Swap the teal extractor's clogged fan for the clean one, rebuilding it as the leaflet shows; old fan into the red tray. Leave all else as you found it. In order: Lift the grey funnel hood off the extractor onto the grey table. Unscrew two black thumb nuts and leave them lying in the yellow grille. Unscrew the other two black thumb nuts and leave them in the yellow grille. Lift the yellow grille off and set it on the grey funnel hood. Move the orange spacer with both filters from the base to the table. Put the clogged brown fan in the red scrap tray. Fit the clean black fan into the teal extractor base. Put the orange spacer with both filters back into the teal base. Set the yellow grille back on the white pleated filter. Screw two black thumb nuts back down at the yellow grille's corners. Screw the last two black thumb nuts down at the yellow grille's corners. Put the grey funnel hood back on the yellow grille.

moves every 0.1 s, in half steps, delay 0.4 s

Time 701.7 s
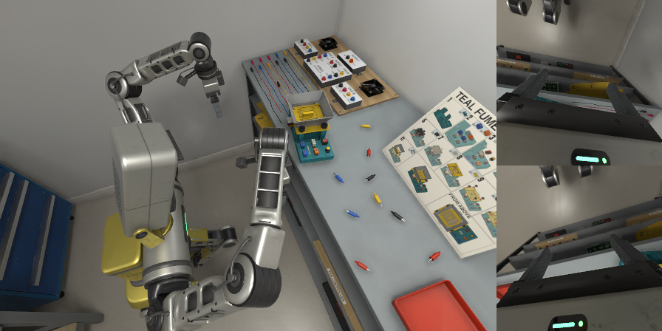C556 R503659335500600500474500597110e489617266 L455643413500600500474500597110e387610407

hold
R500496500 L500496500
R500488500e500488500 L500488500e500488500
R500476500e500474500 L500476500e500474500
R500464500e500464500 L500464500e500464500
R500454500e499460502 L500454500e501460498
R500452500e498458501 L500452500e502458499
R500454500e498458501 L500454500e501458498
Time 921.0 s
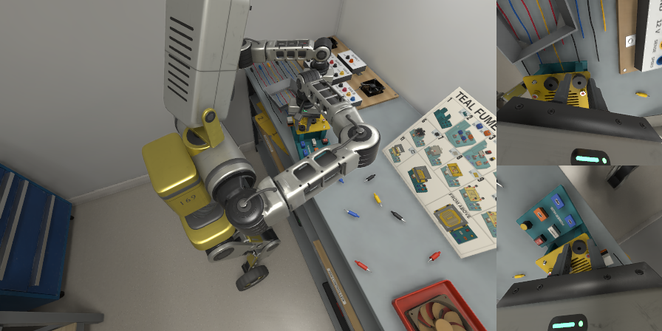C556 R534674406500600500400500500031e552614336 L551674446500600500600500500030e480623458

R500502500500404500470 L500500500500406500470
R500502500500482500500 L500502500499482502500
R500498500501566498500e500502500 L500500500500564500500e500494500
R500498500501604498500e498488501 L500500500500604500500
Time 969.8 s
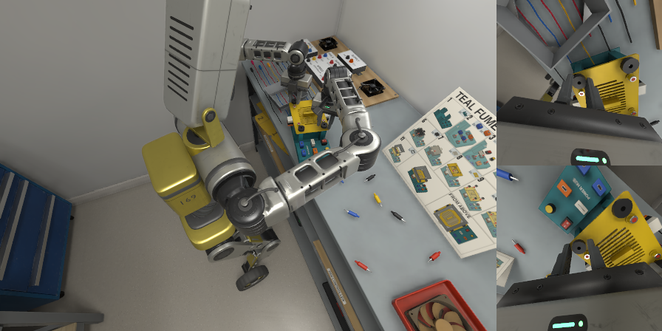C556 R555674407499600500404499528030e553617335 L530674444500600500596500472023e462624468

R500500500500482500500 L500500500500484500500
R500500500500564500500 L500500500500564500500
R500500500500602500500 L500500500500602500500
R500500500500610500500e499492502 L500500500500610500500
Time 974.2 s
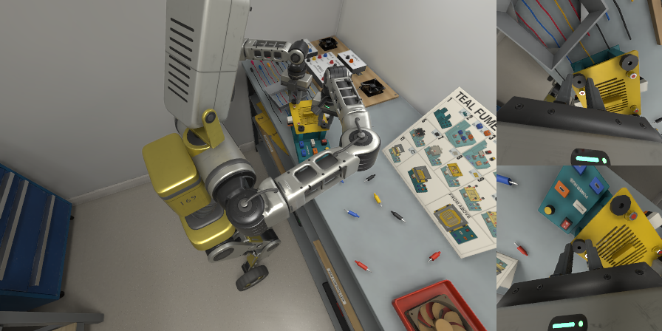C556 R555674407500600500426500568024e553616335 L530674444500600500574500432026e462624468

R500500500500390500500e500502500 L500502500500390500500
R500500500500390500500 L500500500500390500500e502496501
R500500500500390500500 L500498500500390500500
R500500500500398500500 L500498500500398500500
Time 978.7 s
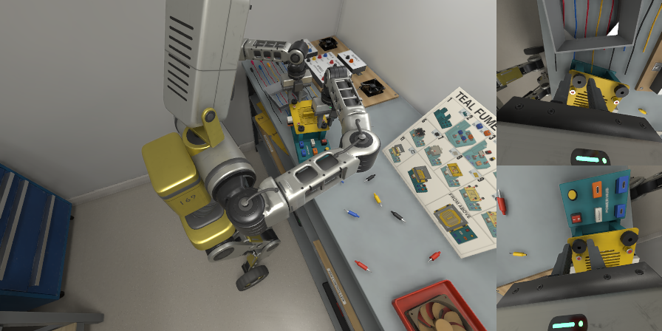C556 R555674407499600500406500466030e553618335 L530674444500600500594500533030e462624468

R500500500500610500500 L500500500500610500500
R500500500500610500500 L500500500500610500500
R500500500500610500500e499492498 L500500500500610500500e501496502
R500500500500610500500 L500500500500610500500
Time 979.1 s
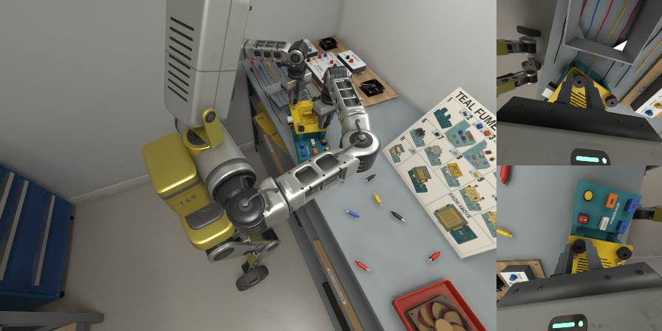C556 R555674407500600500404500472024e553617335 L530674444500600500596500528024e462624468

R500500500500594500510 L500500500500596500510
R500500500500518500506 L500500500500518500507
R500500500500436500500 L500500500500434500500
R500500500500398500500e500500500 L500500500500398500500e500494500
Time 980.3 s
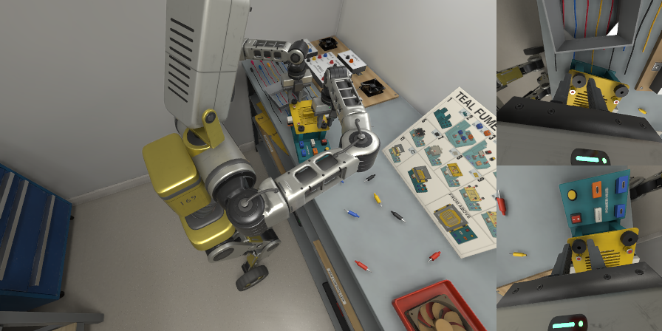C556 R555674408500600500406500467030e553618335 L530674444500600500594499533031e462624468

R500500500500610500500e499492504 L500500500500610500500
R500500500500610500500 L500500500500610500500
R500500500500610500500 L500498500500610500500e502496501
R500500500500610500500 L500498500500610500500
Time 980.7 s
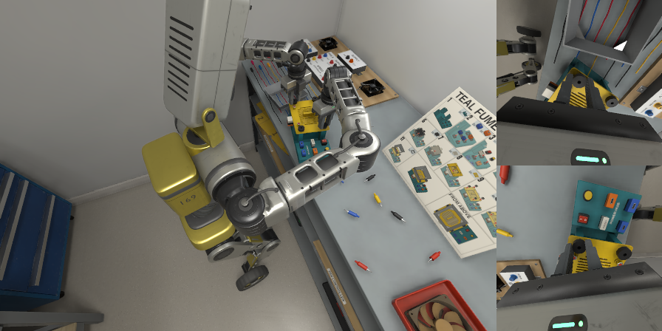C556 R555674407500600500404500472023e553618335 L530674444500600500596500528025e462624468

R500500500500602500500e498490499 L500498500500602500500
R500500500500564500500 L500498500500564500500
hold
hold
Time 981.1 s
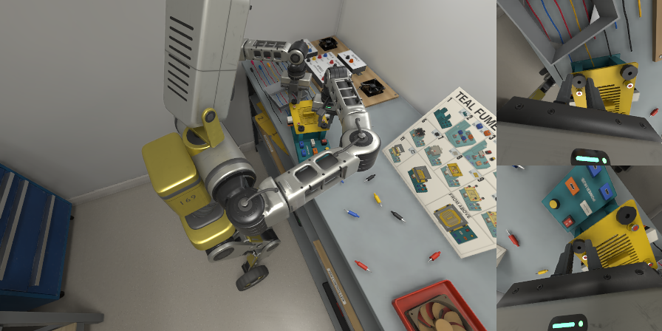C556 R555674407500600500415500552023e553617335 L530674444500600500585500447025e462624468

hold
R500500500498454499510 L500498500500454500510e502494501
R500500500500408500507 L500498500500408500505
R500500500500392500500 L500500500500392500500
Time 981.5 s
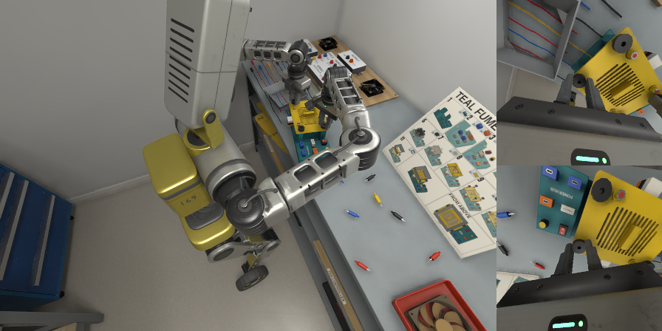C556 R555674407500600500441500581023e553616335 L530674444500600500559500419025e462624468

R500500500500390500500 L500502500499390502500e502498501
R498500499500390500500 L500502500499390502500
R500500500500390500500 L500500500500390500500
R502500501500390500500e499500498 L500500500500390500500e501496502
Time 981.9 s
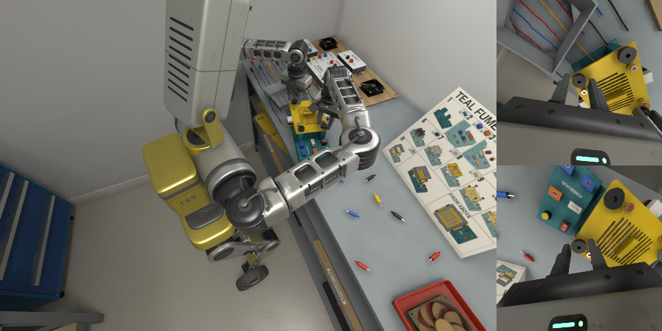C556 R555674407500600500412500547030e553617335 L530674444501600500588499452030e462624468

R500500500500406500470 L500500500500406500470
R500498500501482498500 L500500500500482500500
R500498500501564498500 L500500500500564500500
R500498500500604500500e500496500 L500500500500602500500
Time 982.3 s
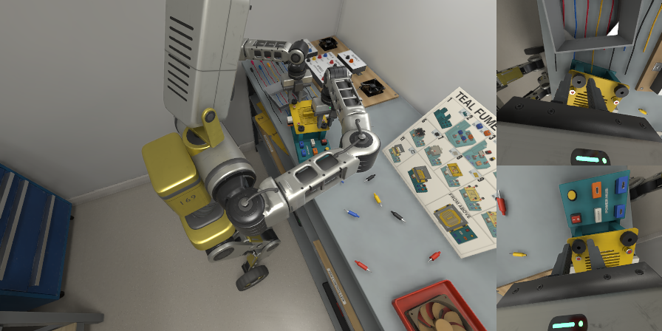C556 R555674407499600500406500466030e553618335 L530674444500600500594500533030e462623468

R500498500500610500500 L500500500500610500500
R500498500501610498500e499490504 L500500500500610500500
R500498500500610500500 L500500500500610500500
R500498500500610500500 L500500500500610500500e502498501
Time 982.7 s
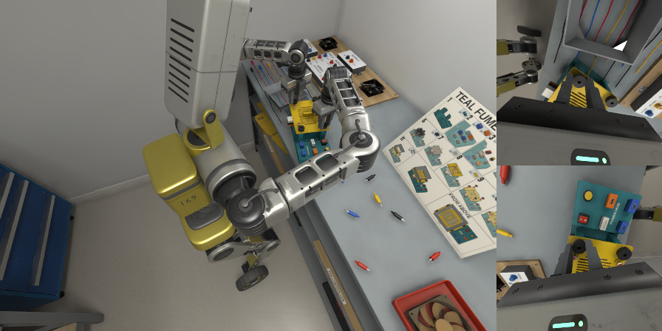C556 R555674407500600500404500472024e553618335 L530674444500600500596500528025e462624468

R500498500500594500510 L500500500500596500510
R500498500500518500506 L500500500500518500505
R500500500500436500500e499500502 L498500499500434500500
R500502500498398499500 L500500500500398500500e499496502
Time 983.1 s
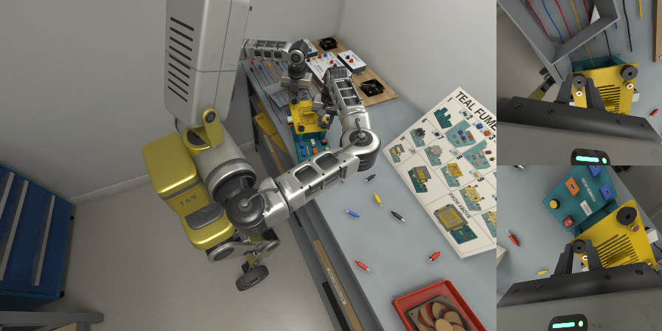C556 R555674407500600500415500552024e553617335 L530674444500600500585500448025e462624468

R500500500498390499500 L500498500500390500500
R498500499500390500500 L500498500500390500500
R500500500500390500500 L500502500500390500500e502498501
R500500500500390500500 L500500500500390500500
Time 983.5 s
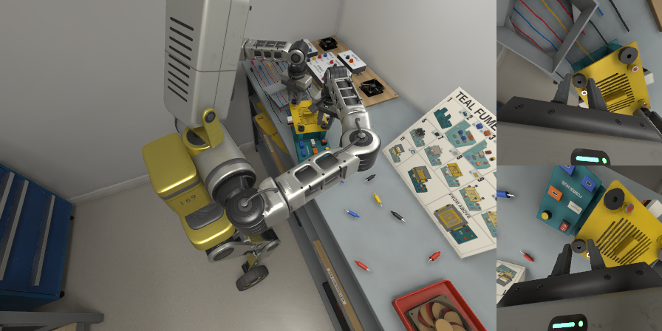C556 R555674407500600500412500548030e553617336 L530674444500600500588500453030e462624468

R500500500500404500470 L500500500500406500470
R500500500500482500500e499498502 L500500500500482500500
R500500500500566500500 L500500500500566500500
R500500500500604500500e499492498 L500500500500604500500e501496502
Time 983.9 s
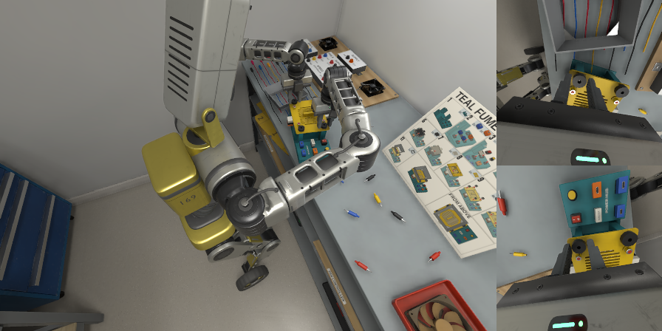C556 R555674407500600500406500467030e553618336 L531674444500600500594500533030e462623468

R500500500500610500500 L500500500500610500500
R500500500500610500500 L500500500500610500500
R500500500500610500500e499496502 L500500500500610500500
R500500500500610500500 L500500500500610500500
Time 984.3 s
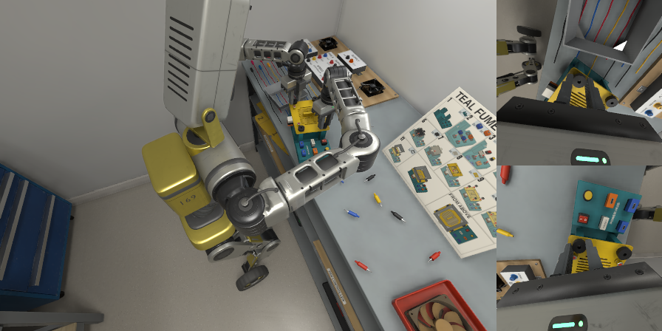C556 R555674408500600500404500472025e553617335 L530674444500600500596500528024e462624468

R500500500500594500510e499494502 L500500500500594500510
R498500499500518500505 L500500500500516500506
R498500499500434500500 L500500500500434500500
R501502498500396500500e501502498 L500500500500398500500e501494502
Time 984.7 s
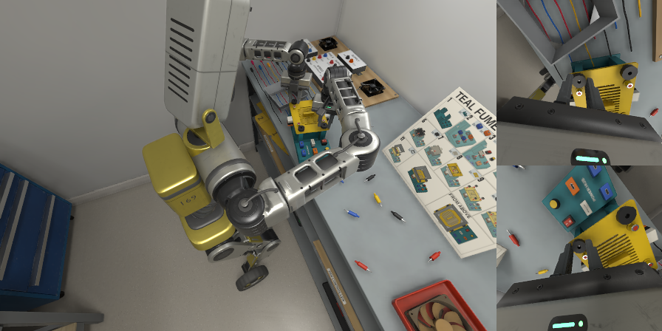C556 R555674407500600500415500552025e553617336 L530674444500600500585500447024e462624468

R502500501500390500500 L500500500500392500500
R500498500500390500500 L500498500500390500500
R500500500500390500500 L498500499500390500500
R500500500500392500500e500500500 L500502500500390500500e500496500
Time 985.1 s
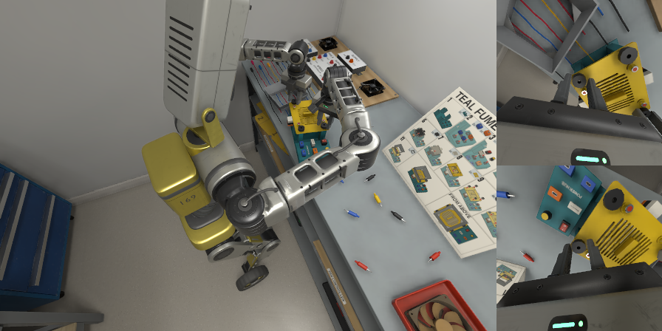C556 R555674407500600500412500547030e553617335 L530674444500600500588500453030e462624468

R500500500500406500470 L500500500500404500470
R500500500500482500500 L500498500500482500500
R500500500500566500500 L501500498499566502500
R500500500500604500500e499494502 L501500498499604502500
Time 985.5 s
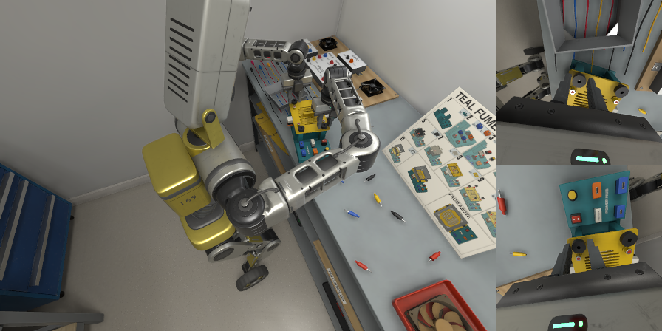C556 R555674407500600500406500466030e553618335 L530674444500600500594500533030e462623468

R500500500500610500500 L500500500500610500500
R500500500500610500500 L500500500500610500500
R500500500500610500500e499490498 L500500500500610500500
R500500500500610500500 L501500498500610500500e502498501
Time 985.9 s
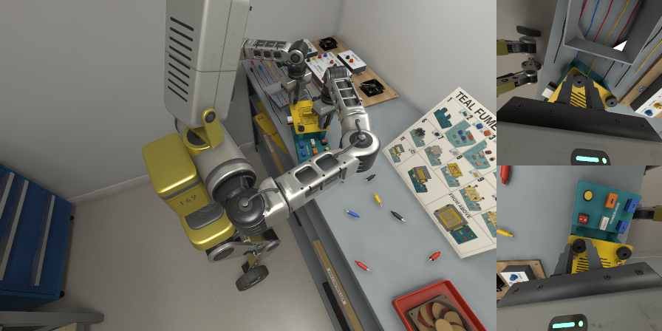C556 R555674407500600500404500472025e553618335 L530674444500600500596500528023e462624468

R500500500500594500510 L500500500500594500510
R500500500500516500506 L500500500500518500507
R500500500500434500500 L500500500500436500500e502496501
R500500500500398500500 L500500500500398500500
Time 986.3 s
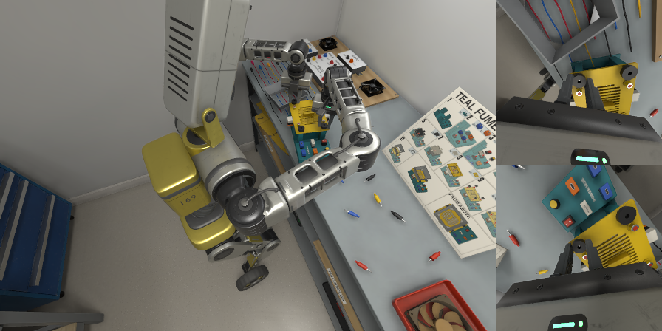C556 R555674407500600500415500552025e553616335 L530674444500600500585500448023e462624468

R500500500500392500500 L500500500500390500500
R500502500500390500500 L500500500500390500500
R500500500500390500500e499502502 L500500500500390500500e499498502
R500500500500390500500 L500500500500390500500
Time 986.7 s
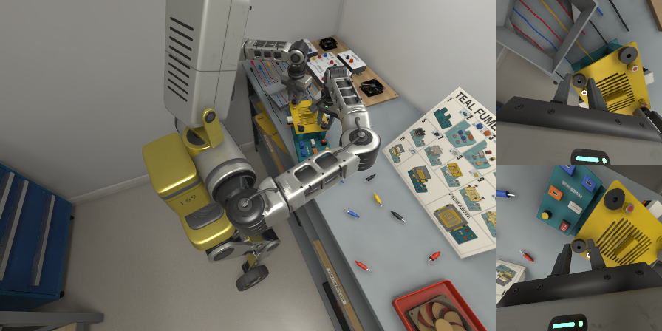C556 R555674408500600500412500547031e553617335 L531674444500600500588500452030e462623468

R500500500501398498500 L500500500500398500500
R500500500500436500500 L500500500500436500500
R500500500500478500500 L500500500500476500500
hold
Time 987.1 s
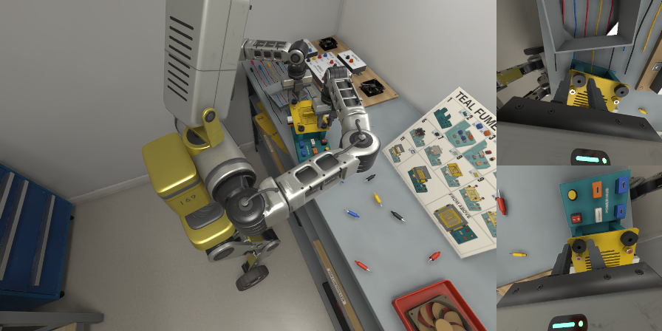C556 R555674407500600500406500467031e553618335 L530674444500600500594500533030e462624468

hold
hold
hold
hold
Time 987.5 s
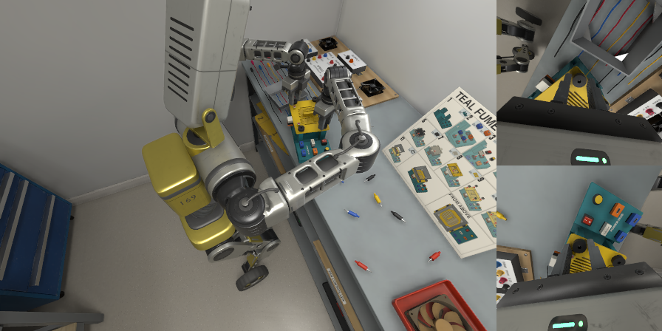C556 R555674408500600500426500433031e553619335 L530674444500600500574500567030e462624468

L500502500
hold
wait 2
R500500500500546500470e499490498 L500500500500548500470e501492502
R500500500500592500500 L500500500500594500500
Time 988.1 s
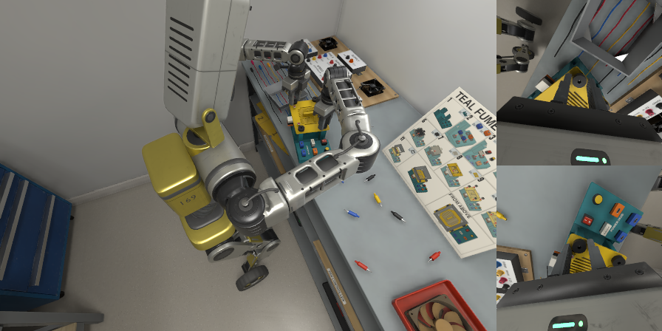C556 R555674407500600500425500433031e553619335 L530674444500600500574500567030e462624468

R500498500500608500500 L500498500500608500500
R500498500500610500500 L500498500500608500500
R500498500500610500500e499494502 L500498500500610500500e499498502
R500498500500610500500 L500498500500610500500
R500498500500610500500e499488498 L500498500500610500500
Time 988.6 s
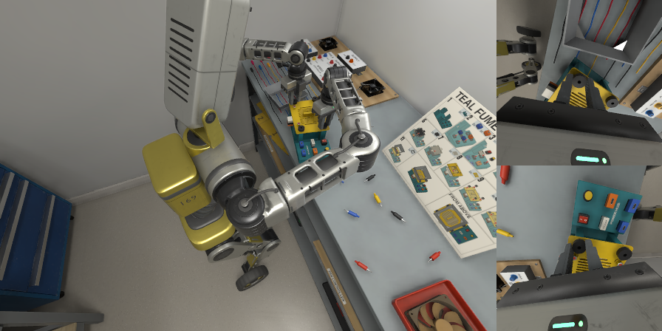C556 R555674407500600500404500472024e553618335 L530674444500600500596500528025e462624468

R500498500500594500510 L500498500500594500510
R500498500500516500507 L500498500500518500506
R500498500500434500500 L500500500500436500500e502494501
R500502500500398500500 L500502500500398500500
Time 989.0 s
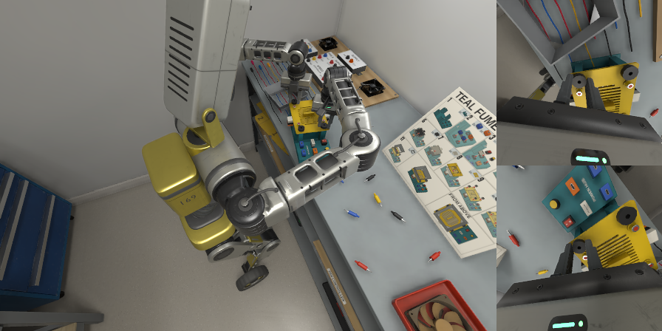C556 R555674407500600500415500552024e553616335 L530674444500600500585500448025e462624468

R500502500500392500500 L500500500500390500500
R500502500500390500500 L500502500499390502500
R500500500500390500500e499500502 L500500500500390500500e499498502
R500500500500390500500 L500500500500390500500
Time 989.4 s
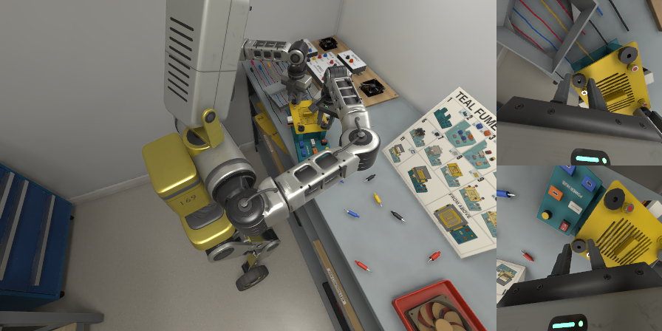C556 R555674408500600500412500547031e553617335 L531674444500600500588500452031e462624468

R498498499500406500469 L500498500500404500470
R500500500500482500500 L500500500500482500500
R500500500500564500500e499496502 L500500500500566500500e499496502
R500500500500604500500 L500500500500604500500
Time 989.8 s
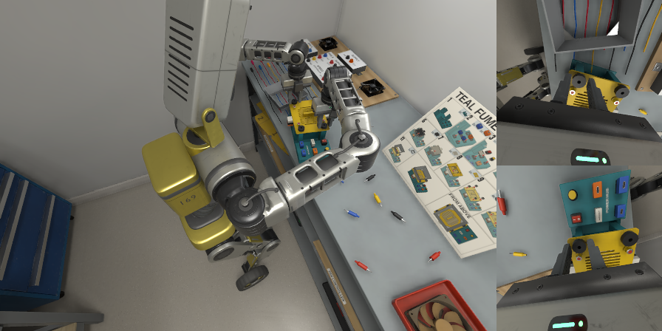C556 R555674407500600500406500467031e553618335 L530674444500600500594500533031e462624468

R500500500500610500500e499494502 L500500500500610500500
R500500500500610500500 L500500500500610500500
R500500500500610500500e499490498 L500500500500610500500
R500500500500610500500 L500500500500610500500e502498501
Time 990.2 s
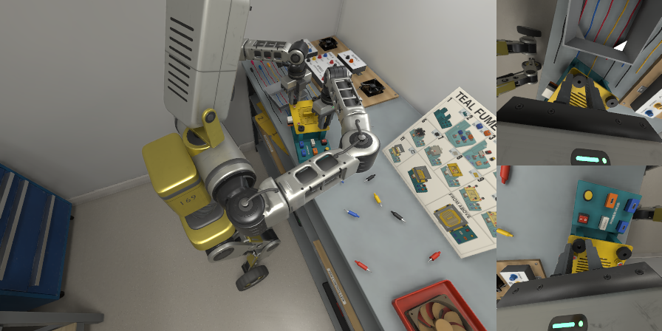C556 R555674408500600500404500472024e553618335 L530674444500600500596500528025e462624468

R500500500500594500510 L500500500500594500510
R498500499500518500506 L500500500500518500506
R500500500500436500500 L500500500500436500500
R500500500500396500500 L500500500500396500500e502496501
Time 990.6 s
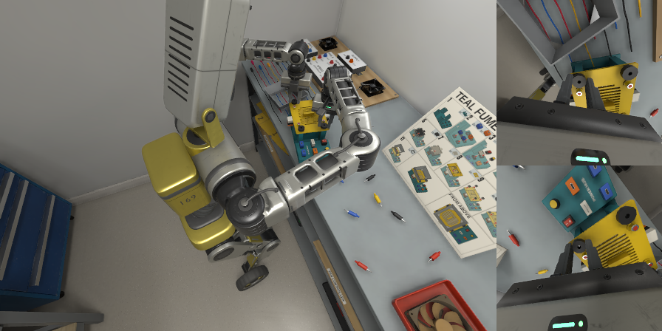C556 R555674408500600500415500552024e553616335 L530674444500600500585500448025e462624468

R501500498500390500500 L500500500500390500500
R500500500500390500500 L500500500500390500500
R500500500500390500500e499500504 L498500499500390500500
R500500500500390500500 L500500500500390500500e502496501
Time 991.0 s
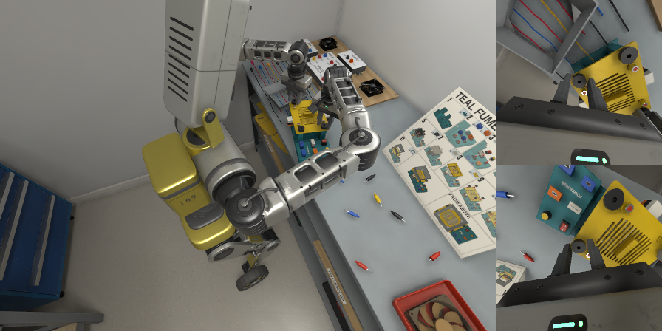C556 R555674408500600500412500547030e553617335 L530674444500600500588500452031e462624468

R500500500501406498470 L500500500500406500470
R500500500500482500500 L500500500500482500500
R500502500500564500500 L500502500500564500500
R500502500500604500500 L500502500500604500500
